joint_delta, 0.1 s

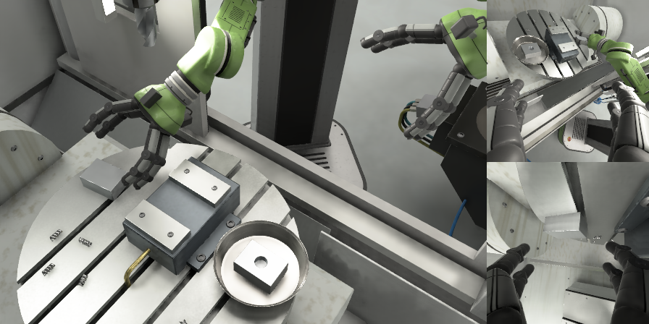R joints 18 -18 36 85 -25 -73 -25, 496 -503 76, 36 -79 -50, 87 48 -12, 113, tips 18 -65 147, 18 65 146, -18 64 147, -18 -64 147. L joints -9 31 39 51 107 -144 110, 583 -67 254, -12 -71 -69, -91 -20 36, 126, tips 18 74 147, 18 -74 147, -18 -74 147, -18 74 147. Torso joints 789. Camera 1076 -372 742, -62 10 -78, 16 99 1

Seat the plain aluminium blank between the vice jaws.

R516532465457457564513499t500500499i500499500m500500500r500500500 L500501499500500500500500
